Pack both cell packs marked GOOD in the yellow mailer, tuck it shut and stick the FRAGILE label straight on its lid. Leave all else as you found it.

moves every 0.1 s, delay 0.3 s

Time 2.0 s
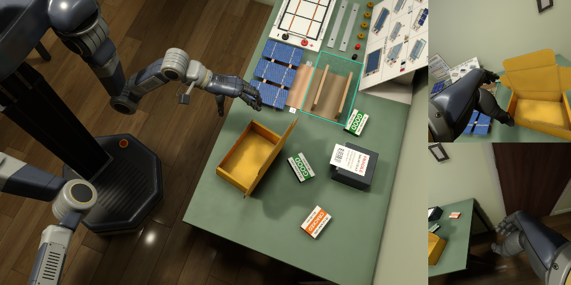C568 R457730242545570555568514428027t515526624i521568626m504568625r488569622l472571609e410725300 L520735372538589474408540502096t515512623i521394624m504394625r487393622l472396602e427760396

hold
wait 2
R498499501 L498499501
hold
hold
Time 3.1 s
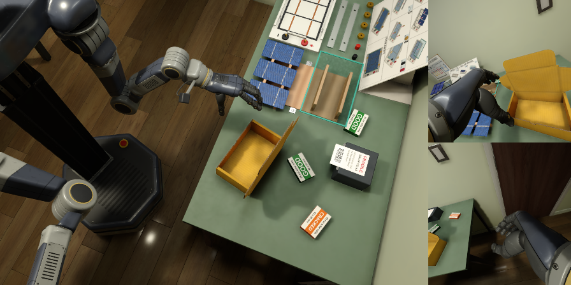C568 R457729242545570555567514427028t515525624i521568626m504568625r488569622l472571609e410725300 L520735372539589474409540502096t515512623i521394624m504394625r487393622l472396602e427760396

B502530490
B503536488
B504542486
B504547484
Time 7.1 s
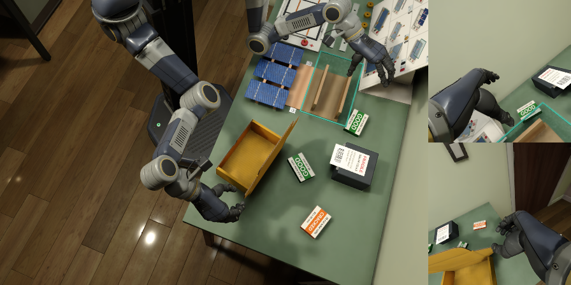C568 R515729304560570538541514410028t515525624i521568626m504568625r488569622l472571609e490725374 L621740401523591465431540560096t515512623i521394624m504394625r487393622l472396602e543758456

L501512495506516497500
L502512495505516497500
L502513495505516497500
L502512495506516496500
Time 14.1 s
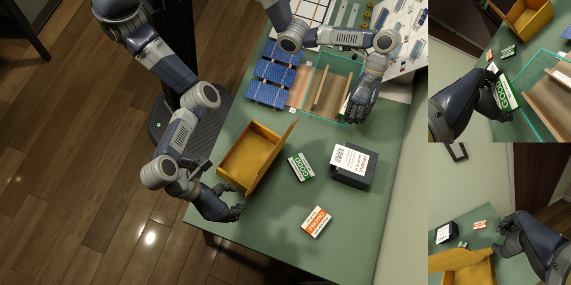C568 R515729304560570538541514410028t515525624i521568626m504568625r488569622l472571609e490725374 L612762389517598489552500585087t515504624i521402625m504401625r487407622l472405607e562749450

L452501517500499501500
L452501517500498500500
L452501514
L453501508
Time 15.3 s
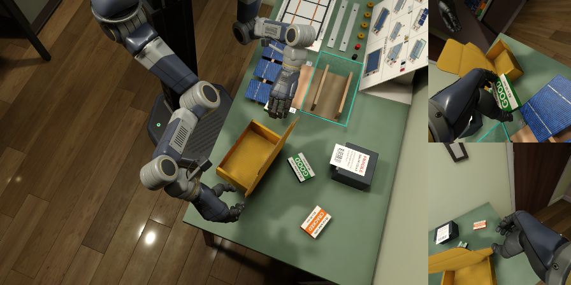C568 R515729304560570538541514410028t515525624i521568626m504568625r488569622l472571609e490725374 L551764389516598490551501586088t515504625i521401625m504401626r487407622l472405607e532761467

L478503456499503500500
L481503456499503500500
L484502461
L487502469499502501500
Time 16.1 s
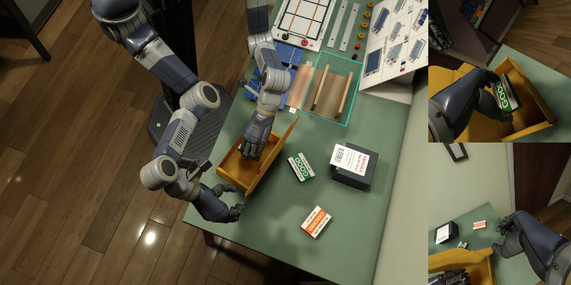C568 R515730304561570538540514410028t515525624i521568626m504568625r488569622l472571609e490725374 L532767355515598489558501582082t515500625i521404626m504403626r487407622l472405607e541755446

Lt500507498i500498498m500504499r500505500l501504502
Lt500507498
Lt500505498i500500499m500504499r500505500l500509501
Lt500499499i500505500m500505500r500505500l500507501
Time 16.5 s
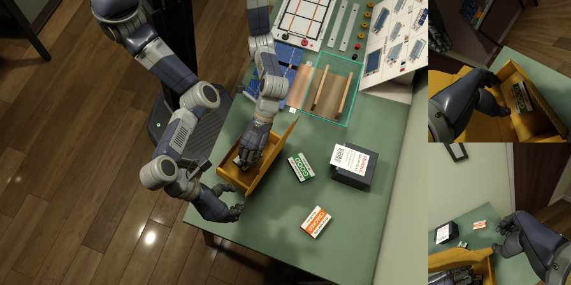C568 R515729304561570538541514410028t515525624i521568626m504568625r488569622l472571609e490725374 L531767352515598488558501582069t515491626i521409627m504405626r488407622l472406608e541755444

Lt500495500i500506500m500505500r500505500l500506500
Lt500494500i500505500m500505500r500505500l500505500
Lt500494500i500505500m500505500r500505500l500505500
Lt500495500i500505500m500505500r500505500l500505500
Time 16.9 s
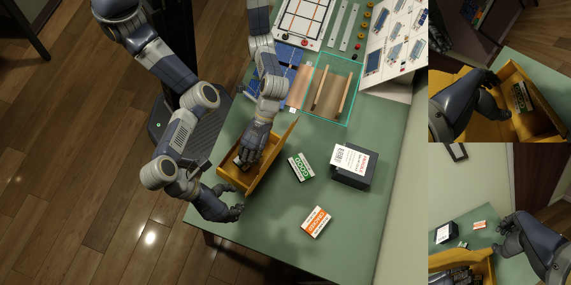C568 R515729304561570538541514410028t515525624i521568626m504568625r488569622l472571609e490725374 L531767352515598488558501582070t515496624i521411625m504411625r488414622l473415609e541755445

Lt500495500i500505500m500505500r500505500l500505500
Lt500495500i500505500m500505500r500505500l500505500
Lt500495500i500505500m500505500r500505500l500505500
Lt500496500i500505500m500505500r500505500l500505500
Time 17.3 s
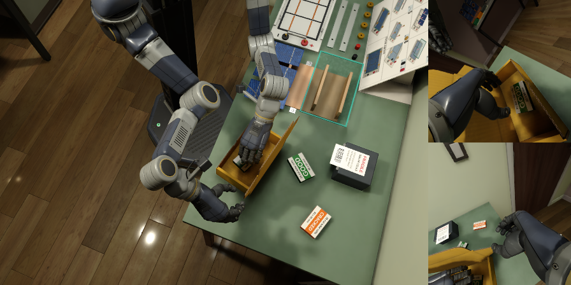C568 R515729304561570538541514410028t515525624i521568626m504568625r488569622l472571609e490725374 L531767352515598488558501582057t515489624i521417625m504417625r488420622l473422609e541755445

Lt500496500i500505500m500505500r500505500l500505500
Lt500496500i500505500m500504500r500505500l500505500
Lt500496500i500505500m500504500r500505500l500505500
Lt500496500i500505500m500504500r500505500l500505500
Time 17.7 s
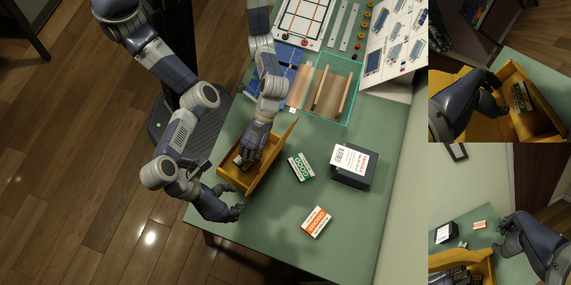C568 R515729304561570538541514410028t515525624i521568626m504568625r488569622l472571609e490725374 L531767352515598488558501582045t515484624i521423625m504423625r488426622l473428609e541755445

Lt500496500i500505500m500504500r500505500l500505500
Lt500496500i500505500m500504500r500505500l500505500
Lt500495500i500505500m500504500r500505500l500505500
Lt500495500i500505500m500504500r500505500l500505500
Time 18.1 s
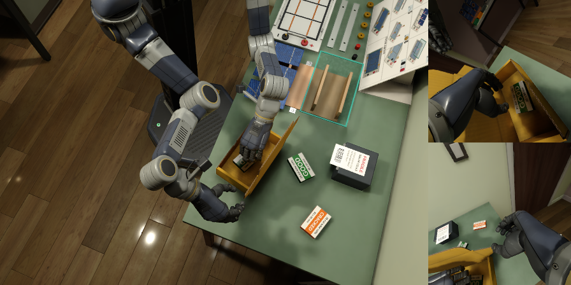C568 R515729304561570538541514410028t515525624i521568626m504568625r488569622l472571609e490725374 L531767352515598488558501582035t515479624i521430625m504429625r488433622l472434609e541755445

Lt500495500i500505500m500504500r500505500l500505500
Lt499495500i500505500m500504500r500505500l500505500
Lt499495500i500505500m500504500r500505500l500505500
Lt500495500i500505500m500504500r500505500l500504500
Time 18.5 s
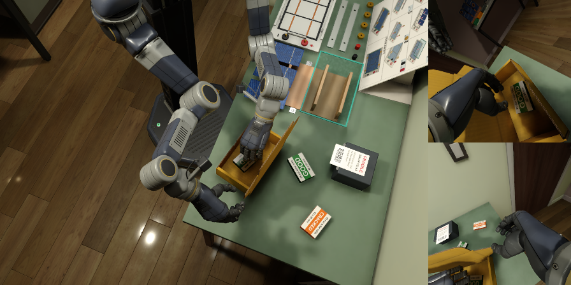C568 R515729304561570538541514410028t515525624i521568626m504568625r488569622l472571609e490725374 L531767352515598488558501582024t516474624i521436625m504433625r488439622l472440609e541755445

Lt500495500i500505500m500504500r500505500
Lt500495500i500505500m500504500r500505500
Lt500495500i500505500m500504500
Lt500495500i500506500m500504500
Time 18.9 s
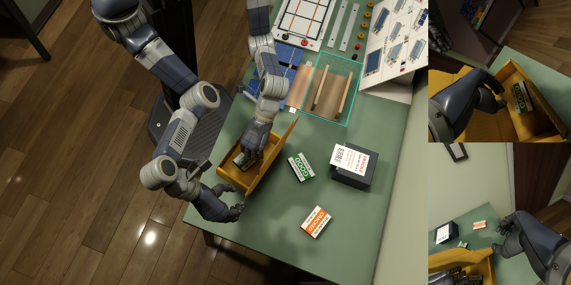C568 R515729304561570538541514410028t515525624i521568626m504568625r488569622l472571609e490725374 L531767352515598488558501582013t515468624i521442625m504438625r488445622l472446609e541755445

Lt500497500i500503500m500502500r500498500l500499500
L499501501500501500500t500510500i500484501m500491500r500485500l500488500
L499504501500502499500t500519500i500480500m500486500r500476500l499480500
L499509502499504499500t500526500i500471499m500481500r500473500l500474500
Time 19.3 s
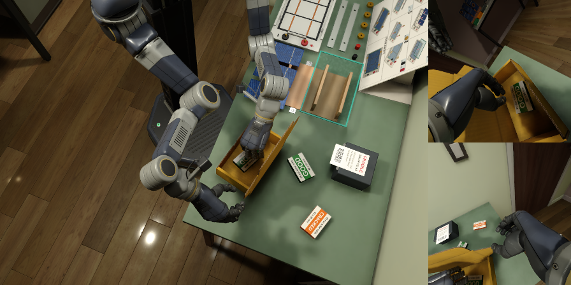C568 R515729304561570538541514410028t515525624i521568626m504568625r488569622l472571609e490725374 L531767352515598488558501582002t515462624i521448626m504443625r488449622l472447609e541755445

L498514503498506499500t500528500i500476499m500473500r500473500l500472499
L497517504498507498500t500528500i500472499m500476502r500479501l500475496
L497519504498508497500t500523499i500477499m500471500r500474499l501482494
L497520503498508498500t500516498r500482499l501489495
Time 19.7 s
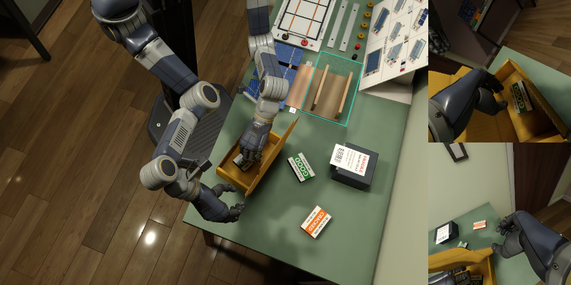C568 R515729304561570538541514410028t515525624i521568626m504568625r488569622l472571609e490725374 L531770353515598486562501579042t515483625i521424626m504427625r488423622l471423610e541756447

L498520502499507498500i500492498
L499518502499505499500m500497499l499493496
L499516502l500496498
L499514502500501499500
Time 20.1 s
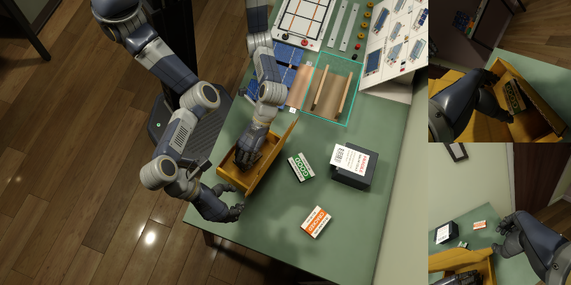C568 R515729304561570538541514410028t515525624i521568626m504568625r488569622l472571609e490725374 L529779353517597482571501571096t515511624i521397625m504395626r487395622l472401605e540757450

L499513501
L499510500
L500507501i501496499
hold
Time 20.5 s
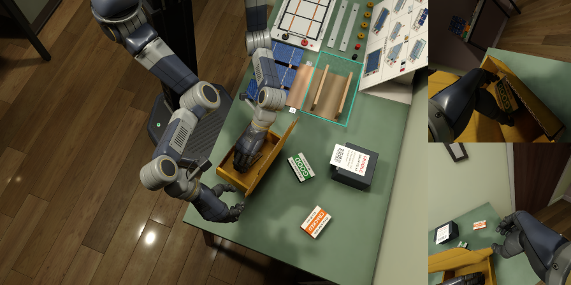C568 R515729304561570538541514410028t515525624i521568626m504568625r488569622l472571609e490725374 L529786354518597481573500568096t515512623i521398625m504394625r487393622l472397603e539758453

Li501496499
Li500499500
hold
hold
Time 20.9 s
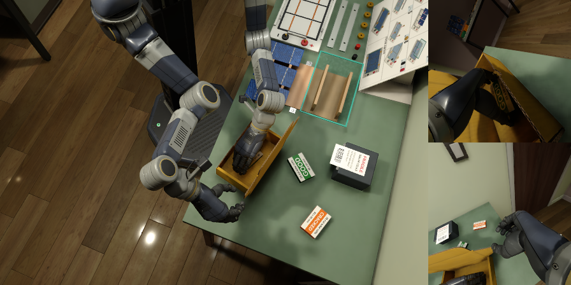C568 R515729304560570538541514410028t515525624i521568626m504568625r488569622l472571609e490725374 L529789354518597481573500568096t515512623i521394624m504394625r487393622l472396602e539758453

hold
hold
L500500501
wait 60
Lt500492501i500507501m500504500r500503500l500502501
Lt500490501i500509501m500505500r500505500l500504502
Lt500491501i500508501m500505500r500505500l500504502
Lt500498500i500501500m500505500r500505500l500505502
Lm500505500r500505500l500505502
Lm500505500r500505500l499505502
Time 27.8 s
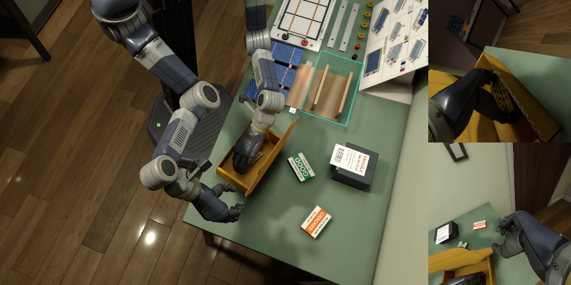C568 R515729304561570538541514410028t515525624i521568626m504568625r488569622l472571609e490725374 L529789354518597481573500568091t515505624i521400625m504398625r487397622l473401605e538758453

Lt499491501i500506501m500501500r500501500l499498500
Lt499484502i499508502m500501501r500501500
Lt499479502i499510502m500502501r500502500
Lt500481502m500504501
